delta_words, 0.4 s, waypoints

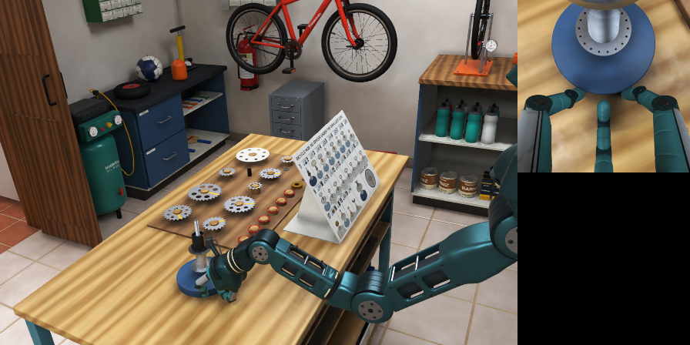R -153 837 983, -24 90 35, 97 21 12, 42, tips 0 -40 152, 34 20 152, 7 -4 137. Base. Camera 849, -3 45 89, 100 7 0

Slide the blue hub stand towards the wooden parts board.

R left 28 down 1 away 47 tipaway 1 open 1t500500500i501500501m499501500 B500500500
